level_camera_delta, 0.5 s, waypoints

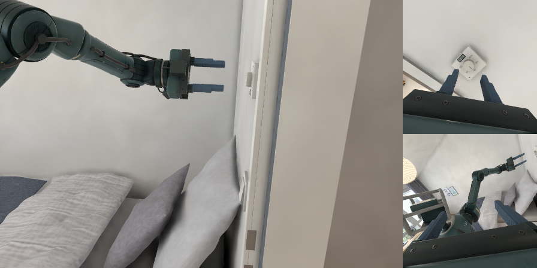R -167 -7 104, -43 7 90, 86 31 39, 110. L 47 97 808, 100 -1 -8, 3 -87 50, 50. Camera 1507, 1 29 96, 100 -4 0

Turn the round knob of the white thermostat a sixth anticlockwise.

R500500500 L561504496500500500500
